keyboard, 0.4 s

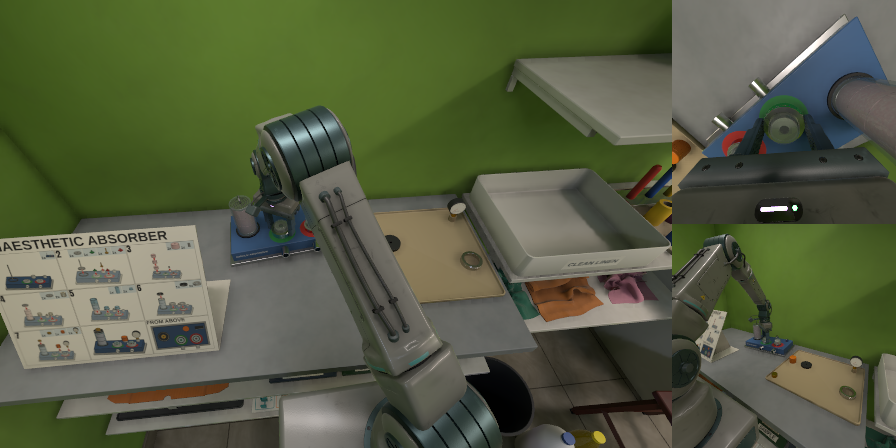R -155 652 591, 0 100 0, -93 0 37, 56. Base. Camera 723, 0 73 68, 100 0 0

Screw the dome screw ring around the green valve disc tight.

> f1 s1 e47 x10
